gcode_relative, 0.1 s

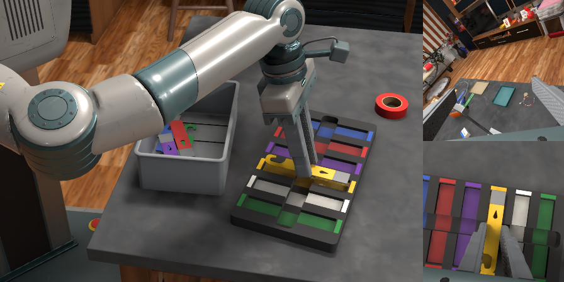R 540 308 46, 23 13 -96, 50 -87 0, 23. L 472 441 449, 94 1 -34, -15 -89 -43, 128. Camera 1078 -298 738, -62 47 -63, 62 79 -1

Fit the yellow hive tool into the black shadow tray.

T1 G91 G1 X0.3 Y0.4 Z-3.4 A0.0 B0.0 C0.0 S0.0
